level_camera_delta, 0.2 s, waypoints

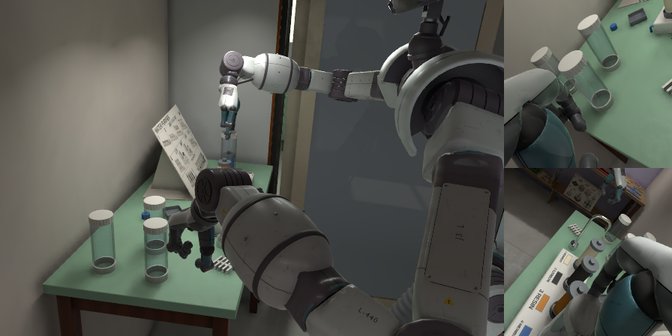R -58 411 1489, 1 100 0, -13 1 -99, 33, tips 22 21 153, 21 94 154, 9 56 79. L -106 529 809, 0 100 0, 74 0 -67, 18, tips 24 -31 133, 25 -86 136, 9 -54 93. Base. Camera 663, 2 34 94, 100 -6 0

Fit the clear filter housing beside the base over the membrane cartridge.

R500527500500481500485t502529493i504470493m500499501 L500500500500500500501t500500500i500501499m500500500 B500500500
